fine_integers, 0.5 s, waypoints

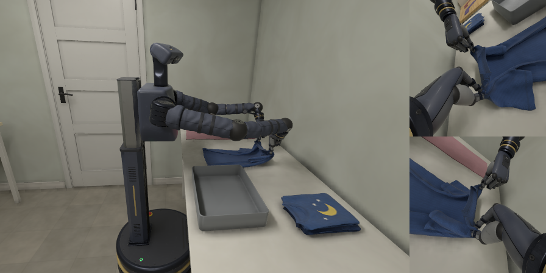R 673 -64 89, -5 1 -100, 20 98 0, 0, tips 14 36 125, 17 51 126, 6 45 63, -10 43 56, -22 42 51. L 672 123 87, -5 -1 -100, -21 98 0, 0, tips 15 -38 126, 19 -52 126, 7 -45 63, -10 -43 56, -22 -42 51. Base. Camera 135 -1159 592, 12 93 -35, 99 -12 4
67326,-6380,8853,-3158,-30778,-96,0,1433,3568,12525,1666,5120,12557,634,4473,6284,-1027,4320,5592,-2190,4182,5097,67199,12261,8750,3314,-30779,33,0,1533,-3769,12575,1863,-5239,12610,660,-4517,6281,-1000,-4319,5576,-2203,-4230,5064,0,0,0

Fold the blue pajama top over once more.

67329,-6430,8738,-3114,-30796,-120,0,1897,7060,10884,2359,1883,10759,635,4453,6306,-1077,4359,5540,-2108,4074,5203,67217,12260,8631,3304,-30759,21,0,1599,-5789,11860,1961,-3311,11783,661,-4524,6276,-991,-4272,5587,-2166,-4237,5069,-6,2,6
